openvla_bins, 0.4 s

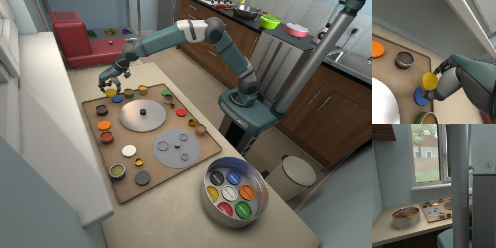R -378 -164 861, -15 69 71, -99 -5 -15, 33, tips 15 13 124, 15 78 125, 6 44 68. Base. Camera 626, 14 -69 -71

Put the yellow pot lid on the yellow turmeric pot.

184 96 154 126 139 139 47 128 128 128 128 128 128 128 128 126 128 128 128
